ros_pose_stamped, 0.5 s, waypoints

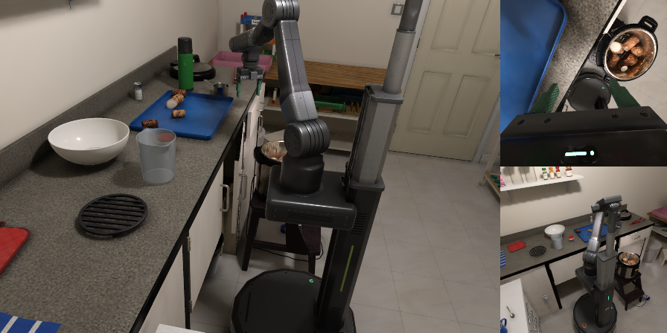R 314 -509 1070, 1 0 -100, -85 -52 -1, 88. Base. Camera 154 1137 1640, 7 -86 -50, -99 -11 6
pose: {position: {x: 0.3137, y: -0.5087, z: 1.0699}, orientation: {x: -0.871, y: 0.491, z: -0.005, w: 0.004}}
gripper: {position: 0.0879}
base: {forward: 0.0000, left: 0.0000, turn_left: 0.000}

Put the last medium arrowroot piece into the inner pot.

pose: {position: {x: 0.4878, y: -0.4955, z: 1.0886}, orientation: {x: -0.737, y: 0.676, z: -0.013, w: 0.004}}
gripper: {position: 0.0820}
